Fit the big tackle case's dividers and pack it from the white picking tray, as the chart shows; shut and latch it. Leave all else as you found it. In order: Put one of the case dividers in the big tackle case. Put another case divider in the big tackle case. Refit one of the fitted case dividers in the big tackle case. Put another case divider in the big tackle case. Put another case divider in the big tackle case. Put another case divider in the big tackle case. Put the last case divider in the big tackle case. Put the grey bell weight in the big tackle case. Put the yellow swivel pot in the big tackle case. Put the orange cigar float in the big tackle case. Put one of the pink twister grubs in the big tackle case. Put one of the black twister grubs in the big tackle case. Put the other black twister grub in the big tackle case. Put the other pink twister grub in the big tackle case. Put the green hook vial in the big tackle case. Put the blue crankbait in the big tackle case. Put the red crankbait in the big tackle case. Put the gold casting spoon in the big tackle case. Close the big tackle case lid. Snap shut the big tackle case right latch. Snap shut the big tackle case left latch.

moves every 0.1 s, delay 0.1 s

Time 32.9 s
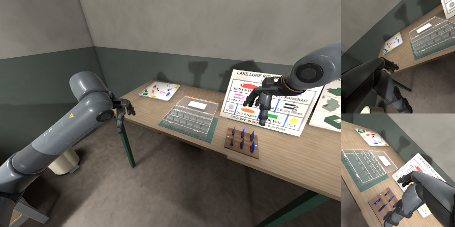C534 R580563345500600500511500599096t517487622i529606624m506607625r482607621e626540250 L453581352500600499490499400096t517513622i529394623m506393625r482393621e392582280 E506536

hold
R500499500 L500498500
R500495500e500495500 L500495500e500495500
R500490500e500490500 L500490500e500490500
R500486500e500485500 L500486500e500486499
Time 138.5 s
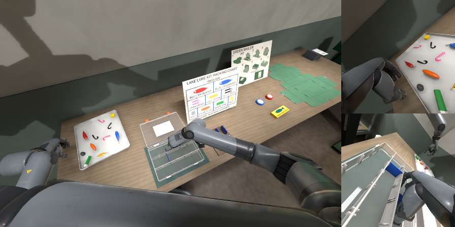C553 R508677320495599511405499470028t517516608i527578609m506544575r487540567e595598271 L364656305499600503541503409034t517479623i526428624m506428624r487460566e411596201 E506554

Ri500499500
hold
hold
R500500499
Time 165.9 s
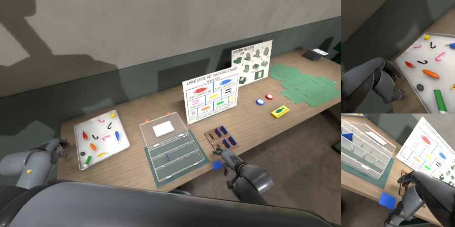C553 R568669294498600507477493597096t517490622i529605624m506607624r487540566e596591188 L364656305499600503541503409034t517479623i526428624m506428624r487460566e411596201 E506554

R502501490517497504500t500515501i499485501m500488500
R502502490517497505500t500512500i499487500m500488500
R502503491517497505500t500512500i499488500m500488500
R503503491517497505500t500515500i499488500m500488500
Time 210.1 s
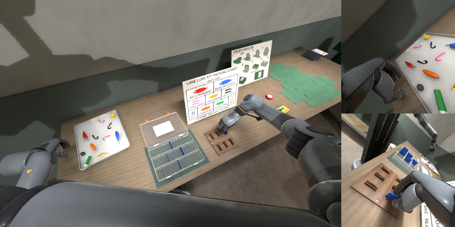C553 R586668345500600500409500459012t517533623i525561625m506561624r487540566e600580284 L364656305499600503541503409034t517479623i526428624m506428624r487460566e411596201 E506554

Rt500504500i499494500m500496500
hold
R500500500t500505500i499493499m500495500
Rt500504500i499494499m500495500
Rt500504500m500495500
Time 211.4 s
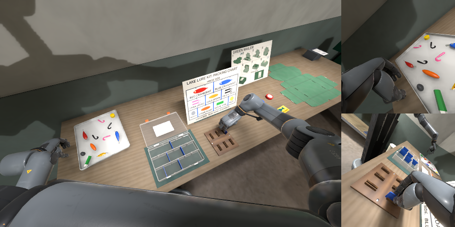C553 R587668345500600500409500459000t516540623i524553625m506554624r487540562e600580284 L364656305499600503541503409034t517479623i526428624m506428624r487460566e411596201 E506554

Rm500494497r500500497
hold
R500496500r500501498
R500490500
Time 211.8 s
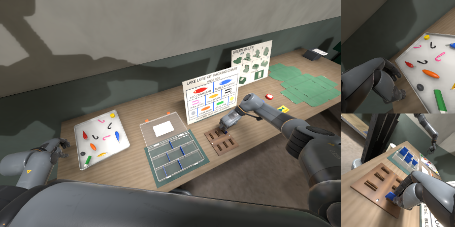C553 R586668345500600500409500459000t516539623i524553625m506553624r487540559e600580284 L364656305499600503541503409034t517479623i526428624m506428624r487460566e411596201 E506554

R499482498
R495475495r500501499
R487472488
R476474480499500501500
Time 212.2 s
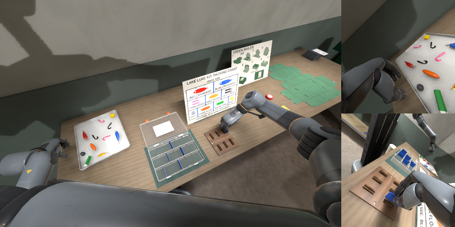C553 R586660344500600500409500459000t516539623i524553625m506553624r487542557e606575281 L364656305499600503541503409034t517479623i526428624m506428624r487460566e411596201 E506554

R467479473499499502500
R463486469499499502500
R462492467498499502500
R460495466498499503500
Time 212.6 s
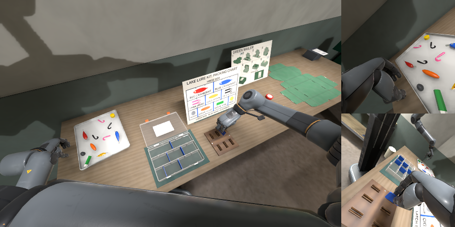C553 R573652334499600500409499458000t516539623i524553625m506553624r487542557e615570273 L364656305499600503541503409034t517479623i526428624m506428624r487460566e411596201 E506554

R460498466
R461500467499499502500
R461501467498499502500
R461501467498499502500
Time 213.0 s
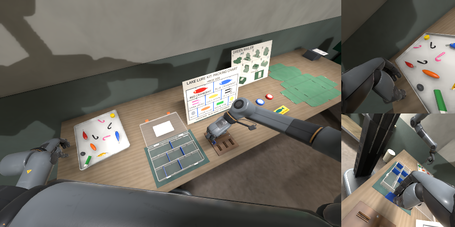C553 R556650320497600499410497457000t516539623i524553625m506553624r487542557e618569267 L364656305499600503541503409034t517479623i526428624m506428624r487460566e411596201 E506554

R464501470499499502500
R468502474499499502500
R474505478
R480509483
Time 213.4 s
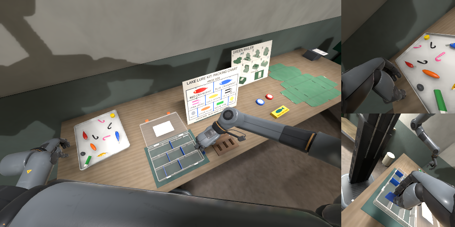C553 R540651307495600497411494455000t516539623i524553625m506553624r487542557e618571266 L364656305499600503541503409034t517479623i526428624m506428624r487460566e411596201 E506554

R487511489500500501500
R494512495
R499510499
R501508500
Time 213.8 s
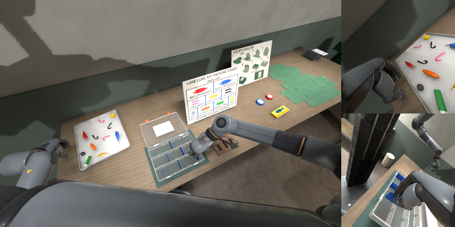C553 R534656302494600496411493455000t516539623i524553625m506553624r487542557e617574266 L364656305499600503541503409034t517479623i526428624m506428624r487460566e411596201 E506554

R500505500
hold
hold
hold
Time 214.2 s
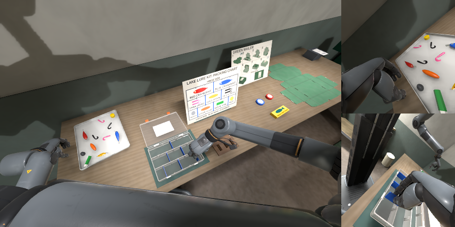C553 R534658302494600496411493455000t516539623i524553625m506553624r487542557e616576266 L364656305499600503541503409034t517479623i526428624m506428624r487460566e411596201 E506554

R501501501499502499500
R501502501499504499500
R501505500499504499500
R500508500
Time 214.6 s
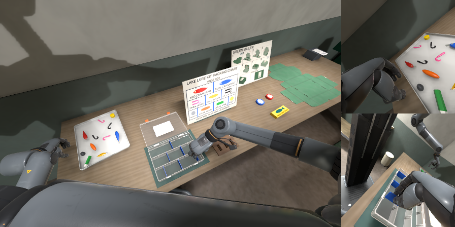C553 R534659302495600495409493459000t516539623i524553625m506553624r487542557e616576266 L364656305499600503541503409034t517479623i526428624m506428624r487460566e411596201 E506554

R500509500
R500508500
hold
hold
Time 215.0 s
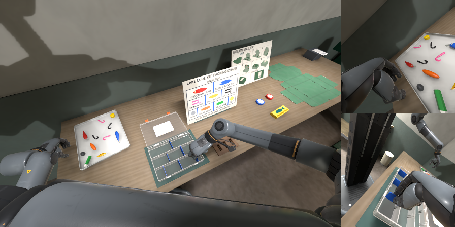C553 R535662302495600495409494459000t516539623i524553625m506553624r487542557e615577266 L364656305499600503541503409034t517479623i526428624m506428624r487460566e411596201 E506554

R500500500
hold
R500501500
R500504500
R501508500
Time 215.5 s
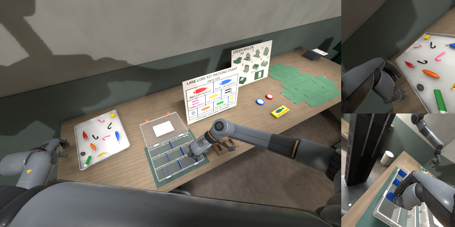C553 R534663302495600495409494459000t516539623i524553625m506553624r487542557e615578266 L364656305499600503541503409034t517479623i526428624m506428624r487460566e411596201 E506554

R501511500
R501513500i499491496m500495498r500501499
R500510500
R501507500t502510496i499493497m500496498
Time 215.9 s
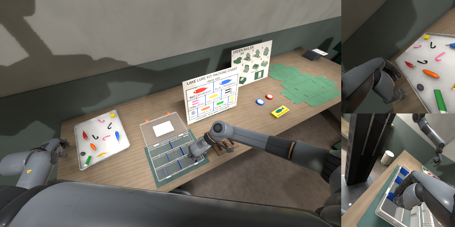C553 R535667302495600495409493459000t516540623i524553625m506553624r486543556e614580266 L364656305499600503541503409034t517479623i526428624m506428624r487460566e411596201 E506554

R501503500t501504499i500498499m500499499r500499501
R501500500t500499500i500501500m500501500
Rt500499500i500501500m500501500
Rt500498500i500501500m500502500
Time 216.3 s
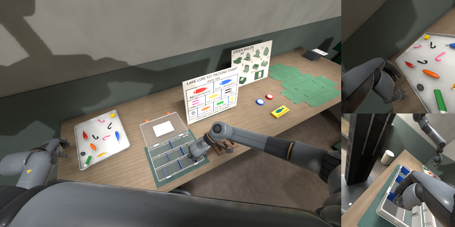C553 R535668302495600495409494459000t517538623i524555625m506555625r487542557e613581266 L364656305499600503541503409034t517479623i526428624m506428624r487460566e411596201 E506554

Rt500498500i500502500m500502500
Rt500494500i501507500m500506500r500500501
Ri501508500r500499505
Ri501505500r500499505
R500499500m500502500r500499506 L501501500t500498500i500501500m500501500
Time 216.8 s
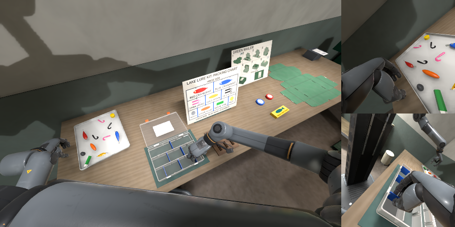C553 R535668302495600495409494459010t516533623i525561625m506560624r487542559e613581266 L364656305499600503541503409034t517479623i526428624m506428624r487460566e411596201 E506554

R500492500r500499505 L507509502t500494500i500502500m500502500
R500484500 L513519503t500499500i500501500m500501500
R500476500r500500502 L518526504t500493499i500503500m500503500r500500499
R500471500r500500501 L518528505t500502500i500500501m500500501r500500501
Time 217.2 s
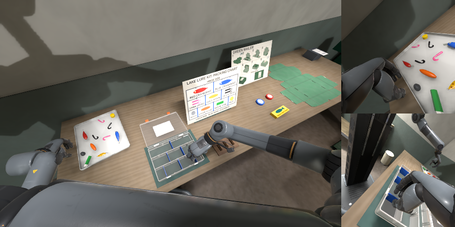C553 R535665302495600495409494459014t516532623i525563625m506562624r487540565e614579266 L367660305499600503541503409029t517475623i526430624m506429624r487460566e414598202 E506554

R500473500 L514528504i500499500r500500501
R500478500 L508524503i500499500m500499500
R500488500 L503519501
R499496500 L501514500
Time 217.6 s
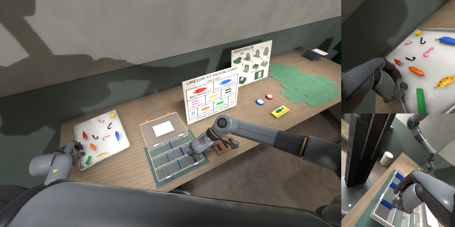C553 R535654302495600495409494459014t516532623i525563625m506562624r487540566e617573266 L373671307499600503541503409030t517476623i526430625m506430625r487460567e419603205 E506554

L500508499
R500500500
hold
hold
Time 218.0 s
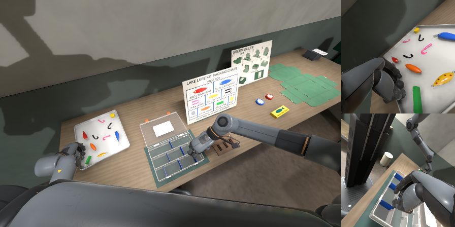C553 R535653302495600495409494459014t516532623i525563625m506562624r487540566e617573266 L373675307499600503541503409031t517477623i526430625m506430624r487460567e420605206 E506554

L500502500t500501501
L500503500
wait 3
L500502500
L500501500t500497500i500502500m500502500
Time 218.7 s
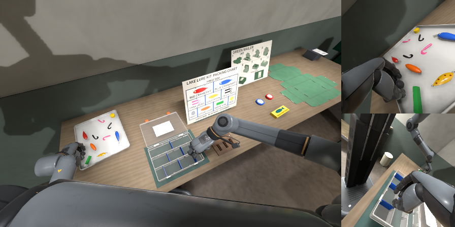C553 R535653302495600495409494459014t516532623i525563625m506562624r487540566e617573266 L373675307499600503541503409030t517476624i526430625m506430624r487460567e419605206 E506554

Lt500495500i500505500m500505500
Lt500494500
Lt500494500i500505500m500505500
Lt500495500i500505500m500505500
Lt500494500i500505500m500505500
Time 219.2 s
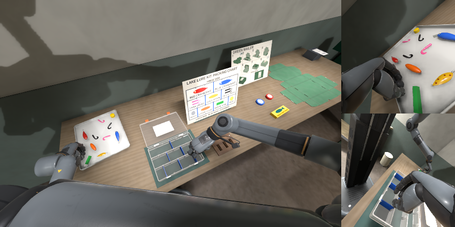C553 R535653302495600495409494459014t516532623i525563625m506562624r487540566e617573266 L373675307499600503541503409021t517472624i525435625m506435624r487460567e420604206 E506554

Lt500494499i500505500m500505500
Lt500497499i500501500m500501500
Lt501493498i500502499m500502499r500500498
Lt501489497i500504498m500503498r500500497
hold
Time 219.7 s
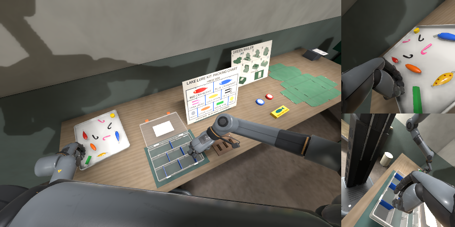C553 R535653302495600495409494459014t516532623i525563625m506562624r487540566e617573266 L373675307499600503541503409015t517470624i525438625m506438625r487460567e420605206 E506554

Lt501489497i500505499m500504498r500500497
L499501500r500500497
Lr500500497
hold
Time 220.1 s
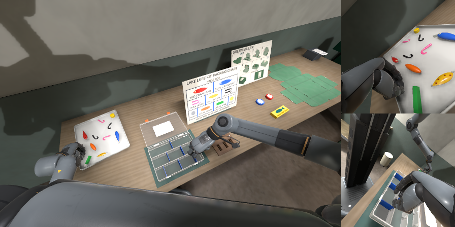C553 R535653302495600495409494459014t516532623i525563625m506562624r487540566e617573266 L373675307499600503541503409014t517468624i525438625m506438624r487460562e420605206 E506554

R502500500t500497500i500503500m500503500 L500500500r500500497
R511497501t500491500i501508500m500509500 L500497500
R522494502t500486500i501513500m500514500 L500491500
R534492503t500483500i502516500m500517500 L500480500r500499498
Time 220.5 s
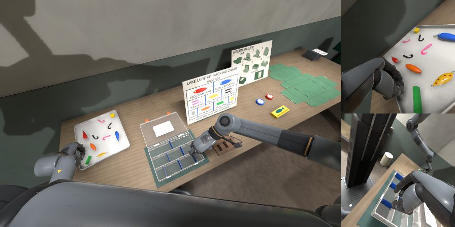C553 R538652302495600495409494459024t516527623i525568625m506568624r487540566e619572265 L374674307499600503541503409014t517468624i525438625m506438624r487460559e420604205 E506554

R541491504t500482500i502517500m500517500 L503471499499500500500
R546490505t500482500i502517500m500517500 L513465497495500498500
R548489505t500482500i502518500m500517500 L525465496490500495500r500499499
R549488505t501482499i501514500m500518500 L538476494486500493500
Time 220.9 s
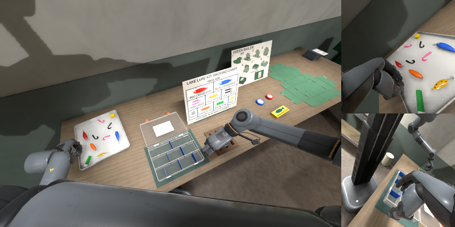C553 R556648304495600495409493459068t516505624i527589625m506589625r487540566e623565258 L377662306500600498541498409014t517468624i525438625m506438624r487459557e418602203 E506554

R548488506t501485498i501511499m500515500 L549488492485500493500
R543490505i501507499 L554496490486500494500
R539491504t500496499i501505498 L556499489487500494500
R533493503 L555500489489500494500
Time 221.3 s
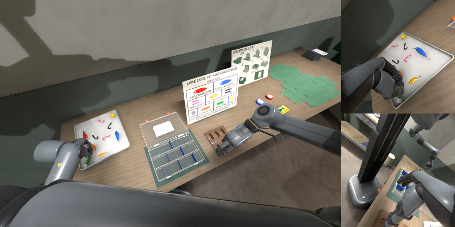C553 R575643306495600495409493459096t517488622i529604624m506607625r487540566e627557252 L398657302510597478540476412014t516468624i525438625m506438624r487458557e418601202 E506554

R526494503 L556500489491501495500
R515497502 L556500489493501497500
L556500489495500498500
L556499488498500499500
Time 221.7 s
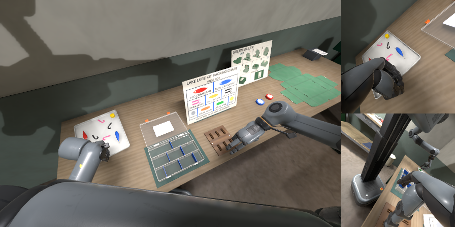C553 R585641307495600495409493460096t517487622i529602625m506607625r487540566e628555250 L422656297514593467538464415014t516468624i525438625m506438624r487458557e423603202 E506554

L556499487501500500500
L555499487504500501500e517494484
L556500486507500502500e516491483
L556500486509500504500e517489481
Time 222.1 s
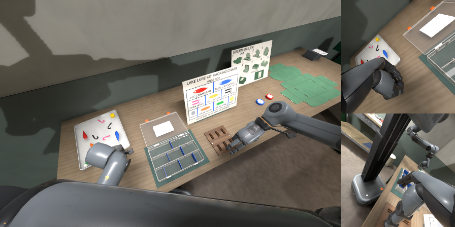C553 R584641307495600495409493460096t517487622i529602625m506607625r487540566e628555250 L446656291513595470539467414014t516468624i525438625m506438624r487458557e431603197 E506554

R500499500 L556499486511500504500e508489486
L555499486513500505500e499491491
L554500486514500506500e503494494
L550501487513500505500e509497496
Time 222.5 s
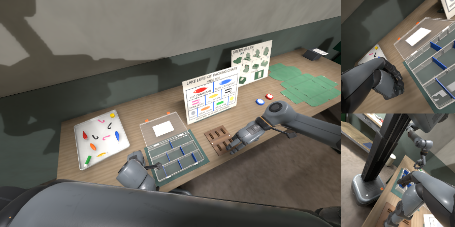C553 R584640307495600495409493459096t517487622i529602625m506607625r487540566e628555250 L470656286505599487540486410014t516468624i525438625m506438624r487458557e434598191 E506554

L545502488512500504500e505504503
L535505491509500503500e498511511
L524509495505500502500e499511512
L512511498
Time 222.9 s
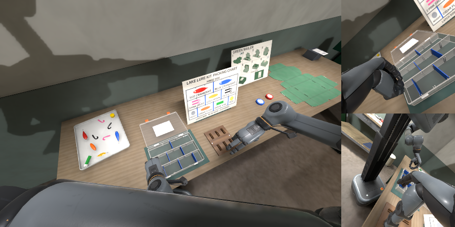C553 R584640307495600495409493460096t517487622i529602625m506607625r487540566e627554250 L487657282498600503541503409014t516468624i525438625m506438624r487458557e436600193 E506554

R499500500 L503511500
L500509500
L500506500
hold
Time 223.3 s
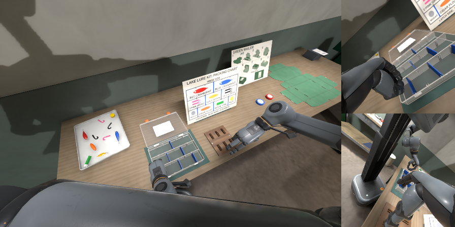C553 R584640307495600495409493459096t517487622i529602625m506607625r487540566e628555250 L489661281498600503541504409014t516468624i525438625m506438624r487458557e437602195 E506554

L499501500t502491498i500506498r500499500
hold
hold
hold
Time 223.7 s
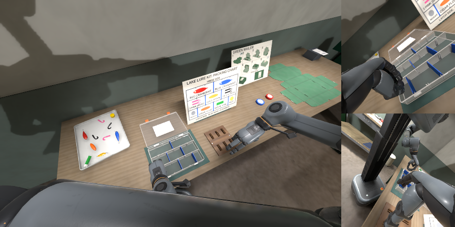C553 R584640307495600495409493460096t517487622i529602625m506607625r487540566e628555250 L489662281498600503541503409014t517469624i525438625m506439624r486457557e437602195 E506554

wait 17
L500500500
L500505498500501500500
L500509497
L500510497
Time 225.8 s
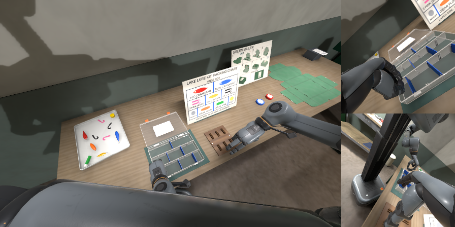C553 R584640307495600495409493460096t517487622i529602625m506607625r487540566e628555250 L489663281498600503540503409014t517469624i525438625m506439624r486457557e436602195 E506554

L500509498t500493498i500504498m500503499
L500507499t500498500i500501500m500501500
L500504499t500501500i500499500m500499500
Lt500501500i500499500m500499500
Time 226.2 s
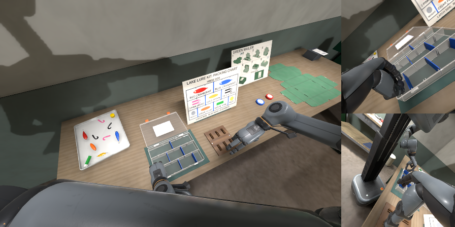C553 R584640307495600495409493460096t517487622i529603625m506607625r487540566e628555250 L489667280498600503540503408014t517469624i525438624m506438624r486457557e436602195 E506554

Lt500502500i500498500m500498500
Lt500503500i500497500m500497500r500502504
Lr500501505
Lr500501505
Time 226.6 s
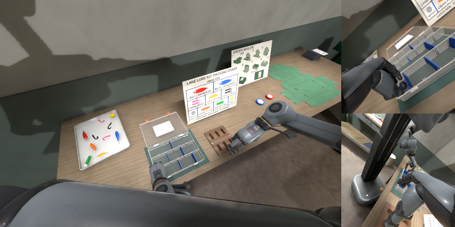C553 R584640307495600495409493460096t517487622i529603625m506607625r487540566e628555250 L489667280498600503540503408018t517471624i525436625m506436624r487458558e436602195 E506554

Lt500502500r500501504
L500500500r500501503
Lt500502500
hold
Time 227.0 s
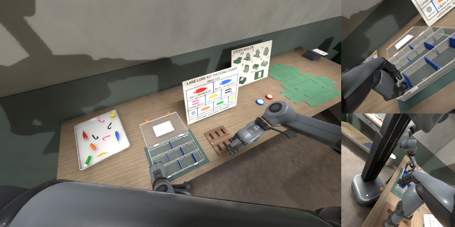C553 R584640307495600495409493460096t517487622i529603625m506607625r487540566e628555250 L489667280498600503540503408020t517471624i525435625m506435624r487459564e436602195 E506554

Lt500503500
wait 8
Lt501503501
hold
L500496500
